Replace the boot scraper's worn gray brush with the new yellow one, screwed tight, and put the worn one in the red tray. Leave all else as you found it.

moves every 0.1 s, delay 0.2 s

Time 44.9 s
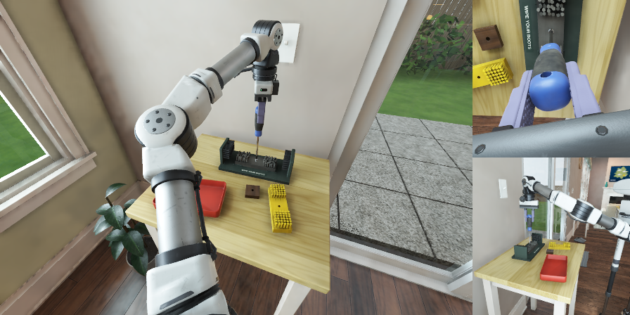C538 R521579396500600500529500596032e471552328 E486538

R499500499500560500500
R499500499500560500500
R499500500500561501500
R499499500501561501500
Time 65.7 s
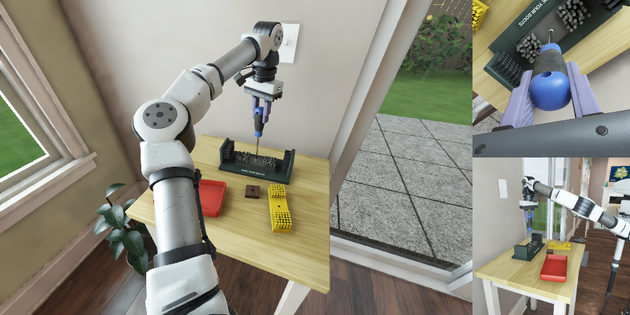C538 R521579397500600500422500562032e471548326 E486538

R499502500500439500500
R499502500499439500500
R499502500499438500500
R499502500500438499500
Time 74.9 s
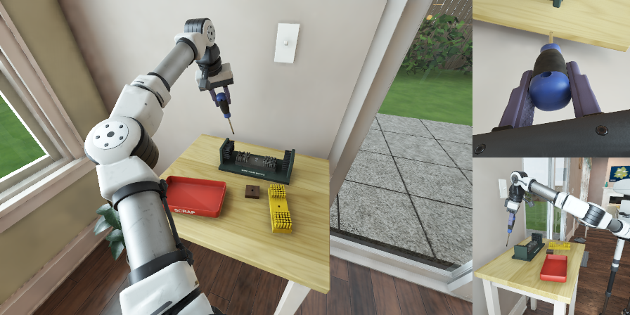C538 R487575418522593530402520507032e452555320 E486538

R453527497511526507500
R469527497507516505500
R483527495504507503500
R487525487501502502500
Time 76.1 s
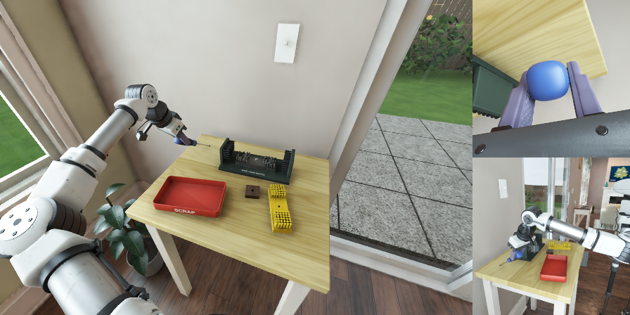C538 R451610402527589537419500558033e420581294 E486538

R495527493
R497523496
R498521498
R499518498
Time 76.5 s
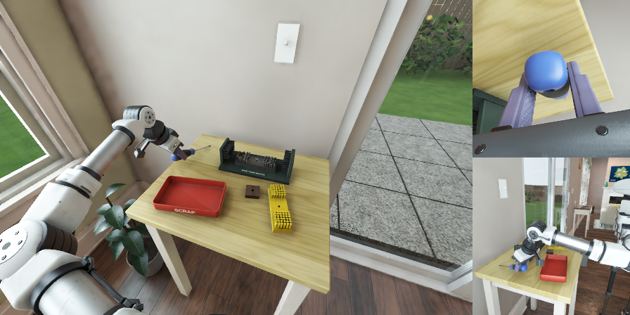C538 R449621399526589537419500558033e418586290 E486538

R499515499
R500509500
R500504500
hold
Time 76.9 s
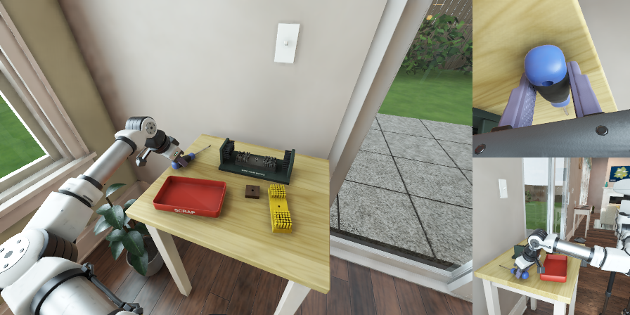C538 R448628398526589537419500558033e417590289 E486538

hold
R500502500499501501519
hold
hold
hold
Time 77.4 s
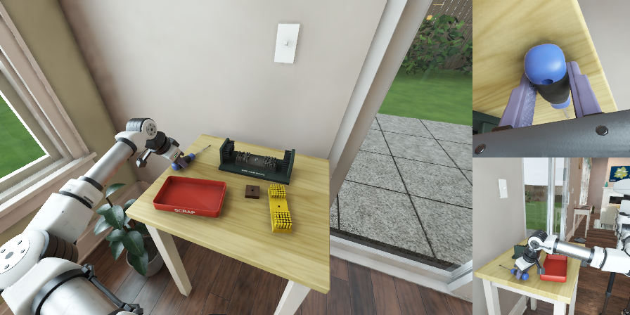C538 R448629398526589537419500559032e417590289 E486538

hold
hold
hold
hold
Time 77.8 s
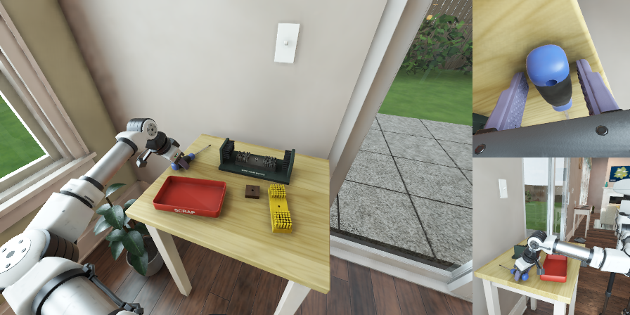C538 R448629398526590536419500559051e417590289 E486538

R500492500
R502482500
R508468500499503502500
R517457500499507505505
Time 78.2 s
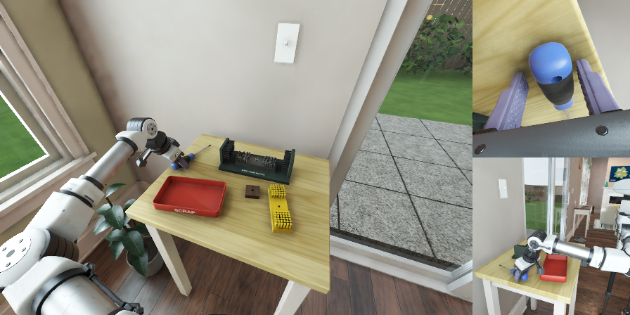C538 R448627398526590536419500559051e417588289 E486538

R532454500499514509500
R545458499499521511509
R553462499498524513500
R555465498497525513513e529472533
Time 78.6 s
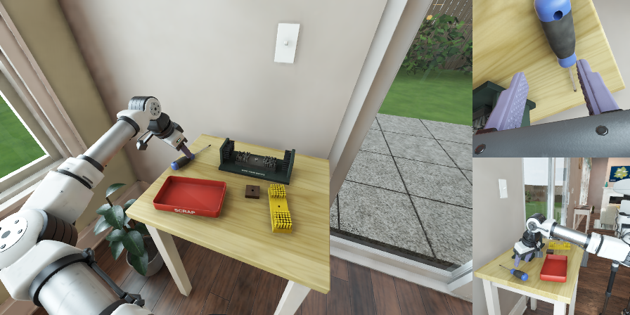C538 R455612398523592532426495567051e420579294 E486538

R559473498496527513500
R561483498496529512506
R563497498495531512500
R563510498494531511503
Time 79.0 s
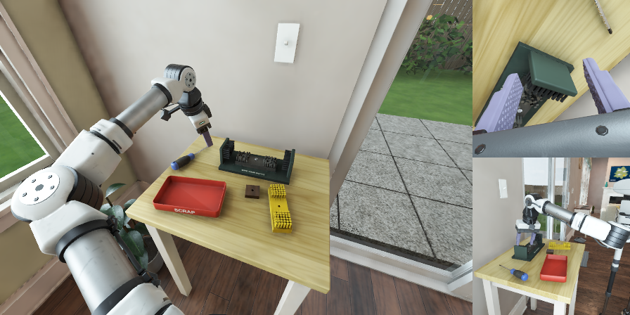C538 R478598397516596521457487589064e431567307 E486538

R562521499493530510500
R558527499494528509503
R549531499494524507500
R537533499495519504500
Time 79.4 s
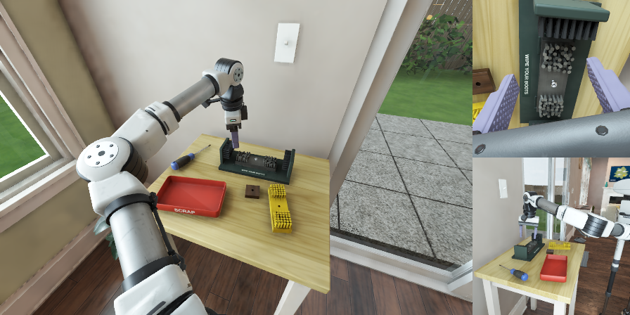C538 R504600396506599508502492600072e449563321 E486538

R521529499497511502500
R508522500
R501511500
R500504500
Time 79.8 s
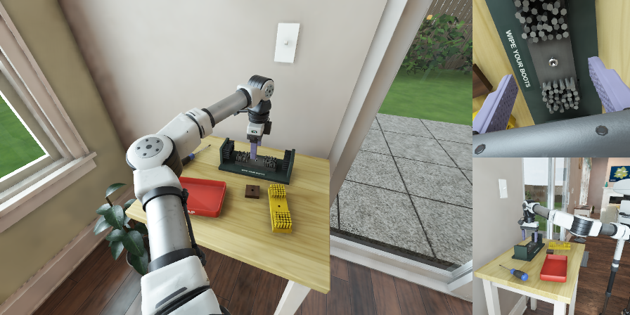C538 R520614396500600500530500595075e461569329 E486538

hold
hold
R500505500
R500511500
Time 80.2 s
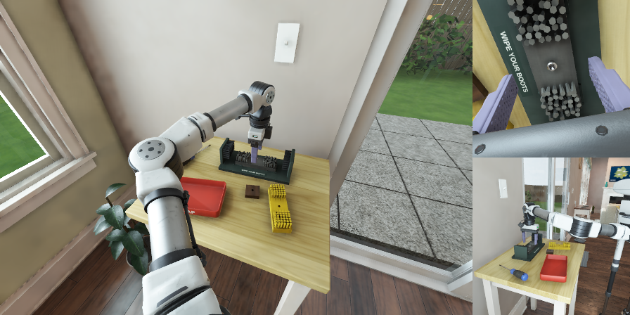C538 R521616396500600500530500595075e461569329 E486538

R500518501
R500521501
R500519500
R500514500
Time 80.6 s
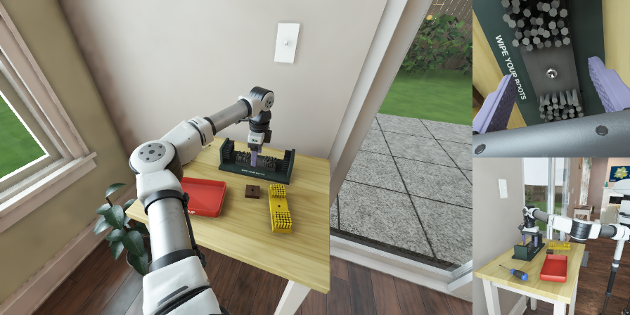C538 R521621396500600500530500595075e461571330 E486538

R500508500
hold
hold
R500500500500500500460
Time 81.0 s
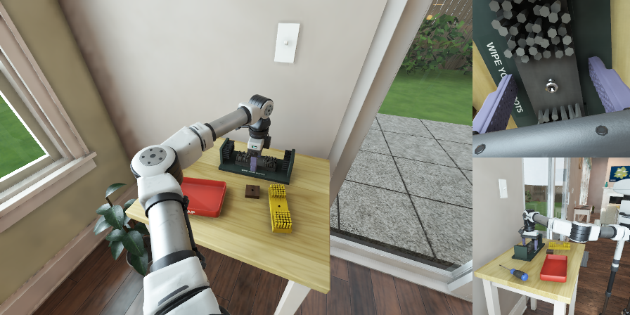C538 R521626396500600500530500595075e460574330 E486538

R500500500500500500460
R500500500500500500460
hold
R500500500500500500460
R500500500500500500460
R500500500500500500490
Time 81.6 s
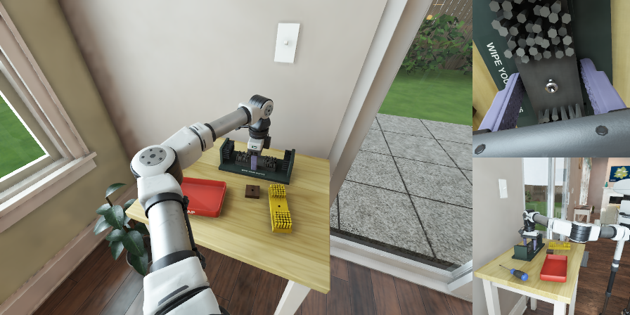C538 R521626396500600500530500595052e460574330 E486538

R500500500500500500490
R500500500500500500490
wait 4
R500496500
R500493500
R500491500
R500493500
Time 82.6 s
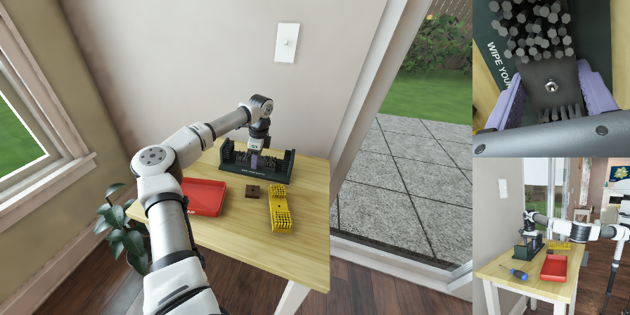C538 R521625396500600500530500595051e460574330 E486538

R500495500
hold
hold
hold
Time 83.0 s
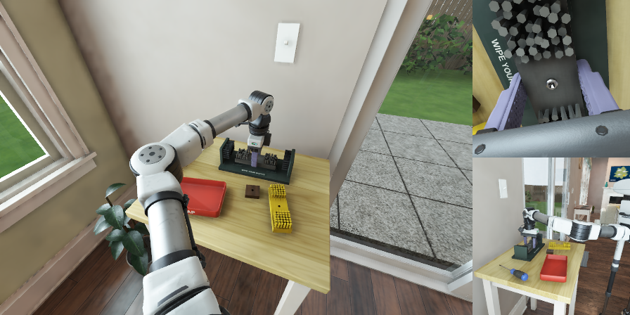C538 R521623396500600500530500595051e460573330 E486538

R500493500
R500483500
R499468499
R496456497
R487451491500499500500
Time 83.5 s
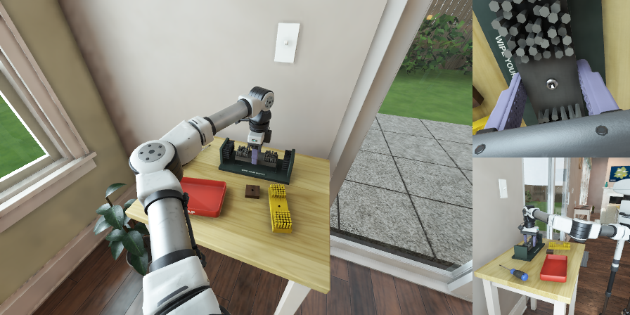C538 R520616396500600500530500595051e461569329 E486538

R476454482
R462471473500499500500
R453491466499498500500
R449506464499498500500
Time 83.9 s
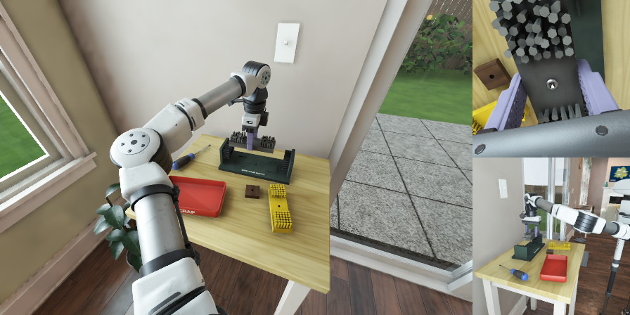C538 R513599391500600501529499596051e457562326 E486538

R449511463499498500500e452499459
R449514463499498500500e455496454
R449514463499498500500e459502454
R450514464500498500500
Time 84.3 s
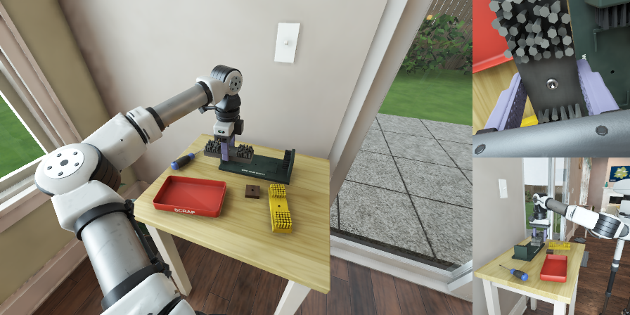C538 R493601376500600500526500596051e438561311 E486538

R451515465500498500500
R457519469
R466523475499498500500
R481523486
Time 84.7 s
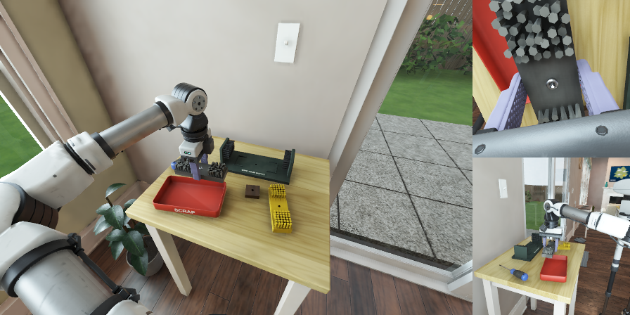C538 R470609360500600501524499597051e418565287 E486538

R492519495
R499510499
R500503500
hold
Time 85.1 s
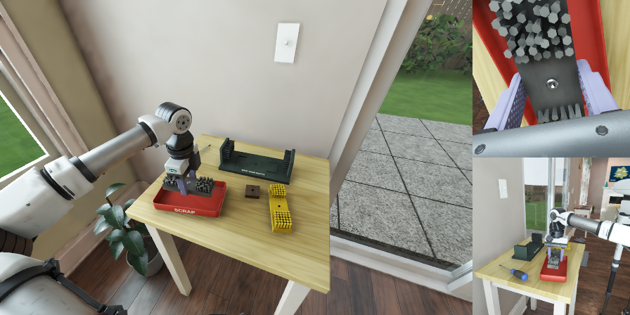C538 R465616356500600500522500597051e415569281 E486538

hold
R500507501
R500516501
R501523500
R501525500
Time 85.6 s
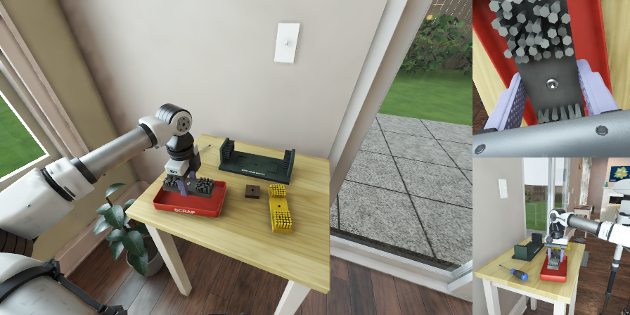C538 R465617356500600500522500597051e415569282 E486538

R500521500
R499514500
R500506500
hold
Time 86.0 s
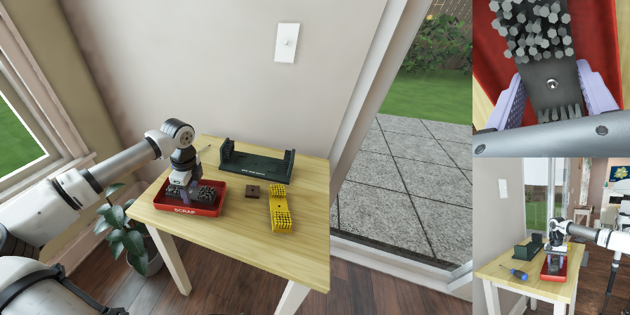C538 R465628356500600500522500597051e414575282 E486538

hold
R500502500500500500519
hold
hold
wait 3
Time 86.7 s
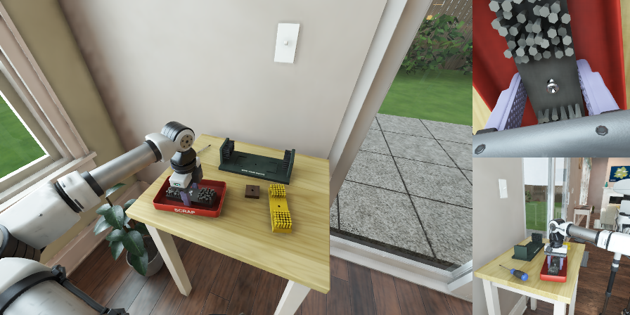C538 R465628356500600500522500597051e414575282 E486538

hold
hold
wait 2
R500492500
R500482500
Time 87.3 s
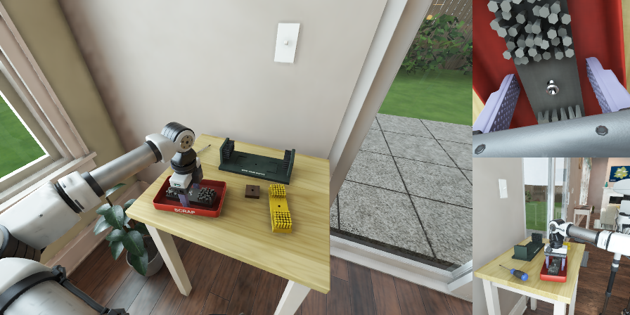C538 R465629356500600500522500597070e414575282 E486538

R502466500500502500500
R508456499500505500500
R529466495500516500500
R551486492500529500503
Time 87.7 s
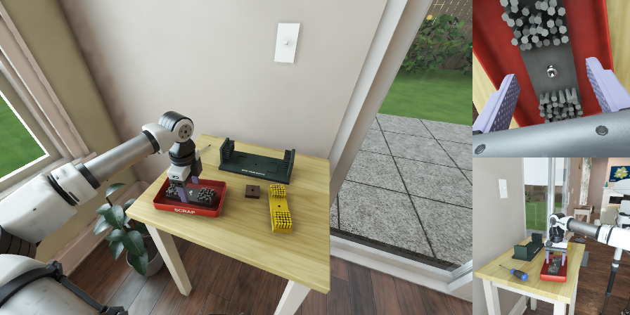C538 R466619356500600500524500597070e415571282 E486538

R564500490500536501500
R567504490500537501504
R567505489500537500500
R566506489499537499504
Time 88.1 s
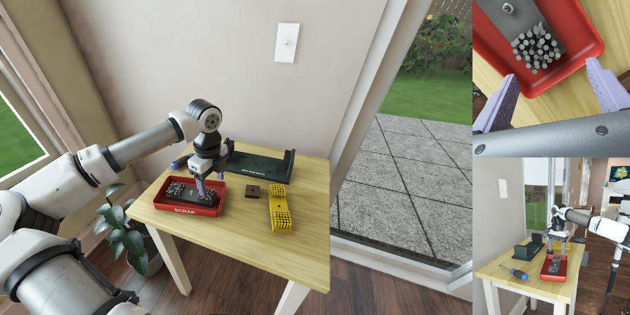C538 R487613353500600500561500579070e420567290 E486538

R566506490499537499500
R565505490500537500500
R559504491501533500500
R550504492500528500500
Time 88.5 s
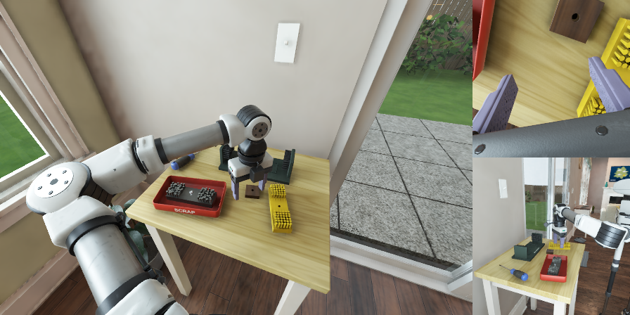C538 R518616348500600500595500530075e436568312 E486538

R536503494500520499500
R522502496500513499500
R510501498
hold
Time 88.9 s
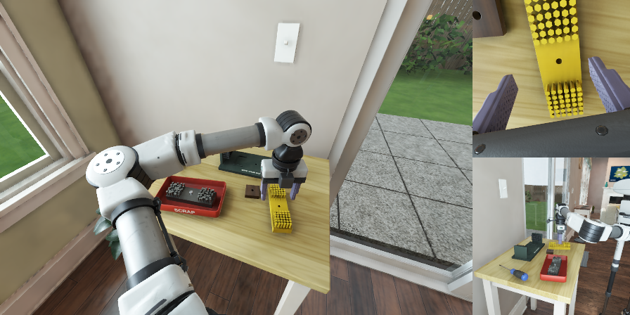C538 R533617345500600500600500501075e446569321 E486538

R500500501500500500500
hold
hold
R499507499
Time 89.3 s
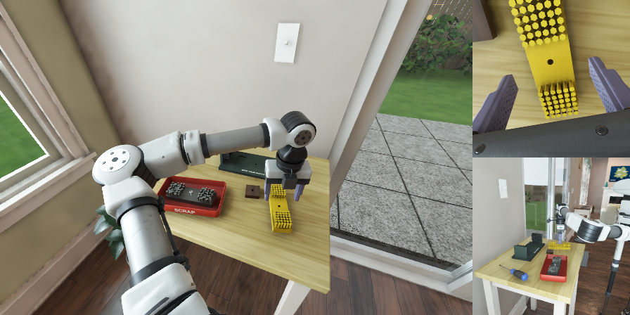C538 R535617345500600500600500497075e449569322 E486538

R499515499500501500500
R499522500
R499524500500501500500
R500522499
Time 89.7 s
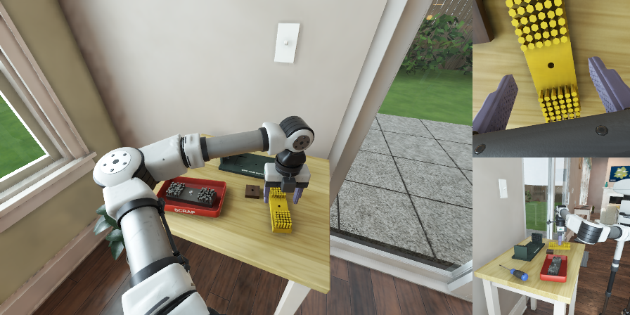C538 R535621345500600500600500496075e448571322 E486538

R500517500
R500509500
hold
R500500500
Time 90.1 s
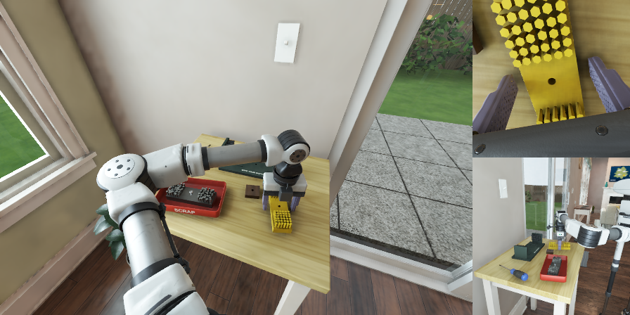C538 R534629345500600500600500496075e447575323 E486538

R500500500500500500460
R500500500500500500460
R500500500500500500460
hold
R500500500500500500460
R500500500500500500460
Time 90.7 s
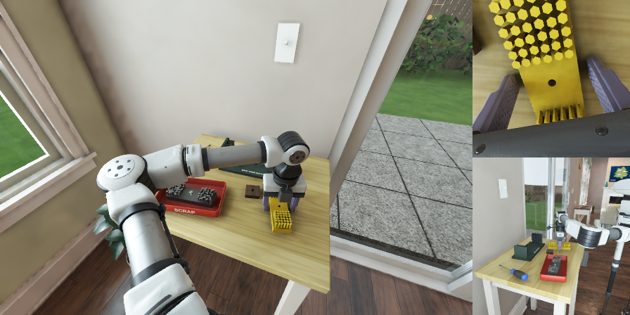C538 R534630345500600500600500496065e447575323 E486538

R500500500500500500490
R500500500500500500490
R500500500500500500490
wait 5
R500493500
R500484500
R500470500
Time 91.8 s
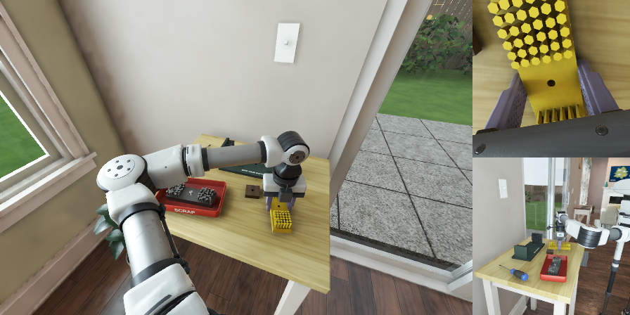C538 R534629345500600500600500496051e447575322 E486538

R500457502500499500500
R498448508500495500500
R496445516501489499500
R493451529502478498500
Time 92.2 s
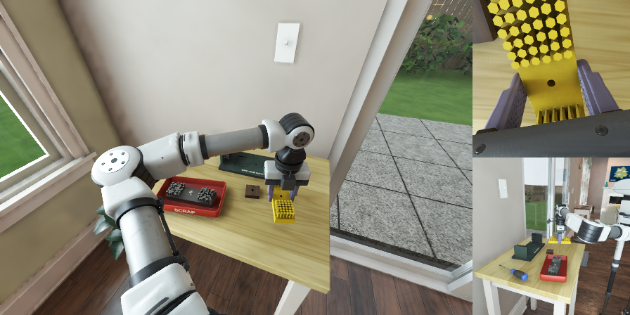C538 R534615346500600500600500497051e448570322 E486538

R490460541502469497500
R487472552502462496500
R485481557502459495500
R485486559502457494500
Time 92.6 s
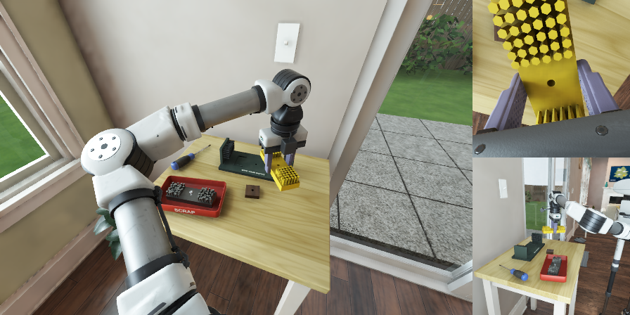C538 R530595362503600503592496539051e450557320 E486538

R485490559502457494500
R486503556502459494500
R487520550501464494500
R492540535501475496500
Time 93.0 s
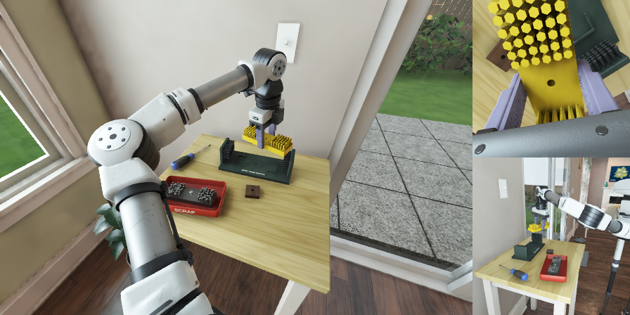C538 R524592386508599508552489585051e455555322 E486538

R496554519501486498500
R499557507501495499500
R499551502
R500536499
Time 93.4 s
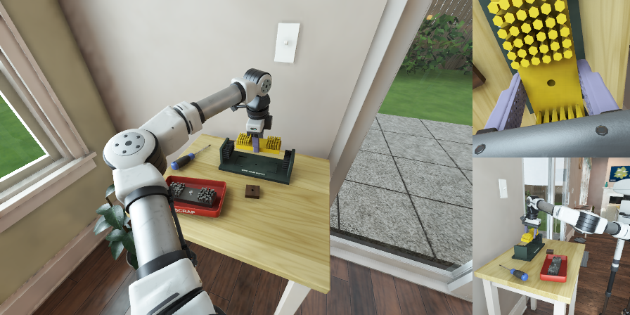C538 R521611396510599511529486595051e454564325 E486538

R500522499
R500510499
R500503500
hold
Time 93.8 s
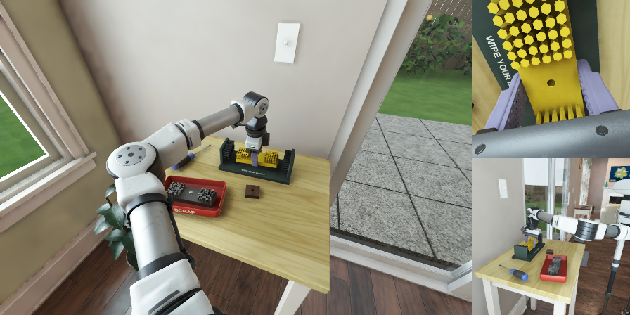C538 R521622396510599512529486595051e453569325 E486538

hold
R500501500
R500504500
R500505500
R500504500
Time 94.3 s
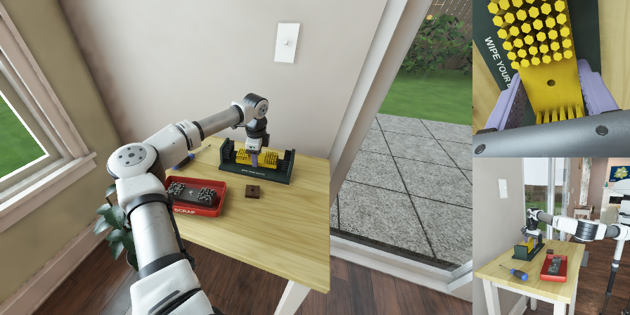C538 R521622396510599512529486595051e453570325 E486538

R498503500
R496502501
R497502501501500503500
R499503500502499505500
